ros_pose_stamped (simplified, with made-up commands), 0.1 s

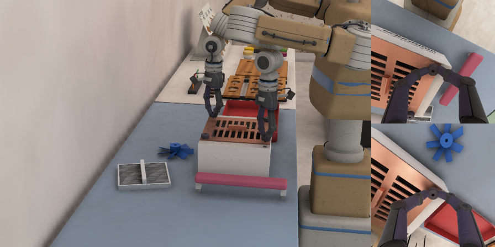R 439 -97 926, 0 0 -100, 58 -81 0, 16, tips 0 -17 145, 0 16 146. L 252 90 925, -1 0 -100, -43 90 0, 16, tips 0 16 145, 0 -16 146. Base. Camera 219 1773 1576, 16 -93 -35, -99 -17 0
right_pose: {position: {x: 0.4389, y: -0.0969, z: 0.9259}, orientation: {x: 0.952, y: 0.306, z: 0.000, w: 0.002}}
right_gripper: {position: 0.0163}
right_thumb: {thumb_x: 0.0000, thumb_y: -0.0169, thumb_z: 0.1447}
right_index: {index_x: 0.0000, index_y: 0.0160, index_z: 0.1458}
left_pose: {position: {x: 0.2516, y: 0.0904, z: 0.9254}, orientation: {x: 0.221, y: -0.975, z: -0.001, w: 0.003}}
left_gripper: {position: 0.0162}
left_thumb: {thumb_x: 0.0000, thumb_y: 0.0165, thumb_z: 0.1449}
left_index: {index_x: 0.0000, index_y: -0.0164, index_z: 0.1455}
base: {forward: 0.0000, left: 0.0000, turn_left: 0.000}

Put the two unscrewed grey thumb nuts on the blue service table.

right_pose: {position: {x: 0.4383, y: -0.0962, z: 0.9346}, orientation: {x: 0.945, y: 0.326, z: 0.000, w: 0.002}}
right_gripper: {position: 0.0017}
right_thumb: {thumb_x: 0.0000, thumb_y: 0.0098, thumb_z: 0.1308}
right_index: {index_x: 0.0000, index_y: -0.0233, index_z: 0.1217}
left_pose: {position: {x: 0.2520, y: 0.0909, z: 0.9341}, orientation: {x: 0.239, y: -0.971, z: -0.001, w: -0.001}}
left_gripper: {position: 0.0015}
left_thumb: {thumb_x: 0.0000, thumb_y: -0.0102, thumb_z: 0.1308}
left_index: {index_x: 0.0000, index_y: 0.0223, index_z: 0.1219}
base: {forward: 0.0002, left: -0.0001, turn_left: 0.000}
